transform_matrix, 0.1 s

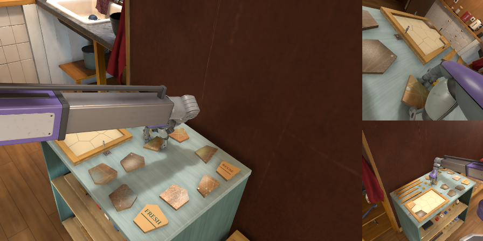R 722 171 15, 0 0 -100, -52 85 0, 51, tips 15 13 122, 24 81 123, 6 79 123, -9 32 78, -19 32 70. Base. Camera 339 -550 719, 46 67 -58, 86 -50 10
matrix: -0.854 -0.520 0.000 0.722 -0.520 0.854 -0.004 0.171 0.002 -0.003 -1.000 0.015; gripper: 0.051; thumb: 0.015 0.013 0.122; index: 0.024 0.081 0.123; middle: 0.006 0.079 0.123; ring: -0.009 0.032 0.078; little: -0.019 0.032 0.070
base: 0.000 0.000 0.000

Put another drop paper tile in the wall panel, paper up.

matrix: -0.854 -0.520 -0.001 0.723 -0.520 0.854 -0.002 0.171 0.002 -0.001 -1.000 0.014; gripper: 0.044; thumb: 0.015 0.015 0.122; index: 0.024 0.075 0.123; middle: 0.006 0.072 0.123; little: -0.018 0.033 0.070
